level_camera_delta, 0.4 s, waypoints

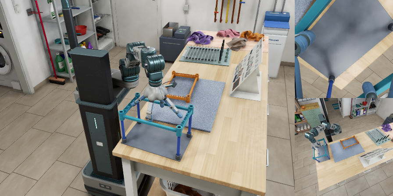R 13 747 1016, 0 100 0, -43 0 -90, 120, tips 0 -75 160, 124 0 138, 0 64 162, -124 0 138. Base. Camera 1812, -2 55 84, 100 4 0

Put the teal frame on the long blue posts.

R500518499500500500541t500457481i500500500m500564471r501500501 B500500500
